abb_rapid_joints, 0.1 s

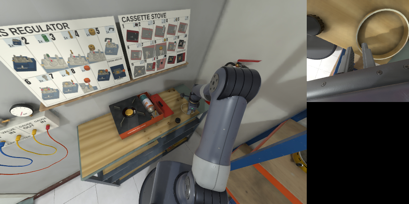R joints -1 44 84 0 52 93, 540 12 854, 0 0 -100, 100 -4 0, 20. Torso joints 473. Base. Camera 18 171 1497, 65 15 -75, 23 -97 0
MoveAbsJ [-1.3,44.4,83.8,0.1,51.8,93.5], vmax, fine, tool0;
g_MoveTo 19.6;
Set_torso [473.3];
Set_base [0.0,0.0,0.0];

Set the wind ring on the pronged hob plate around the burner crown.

MoveAbsJ [-1.4,45.2,83.9,0.0,50.8,93.6], vmax, fine, tool0;
